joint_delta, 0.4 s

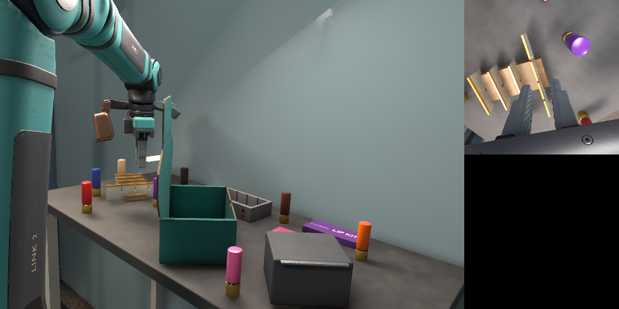R joints -39 4 100 0 76 -113, 550 404 106, -1 0 -100, -46 -89 1, 22. Base. Camera -28 -395 329, 75 63 -19, 65 -76 6

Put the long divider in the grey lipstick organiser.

R488500508499489474500 B500500500
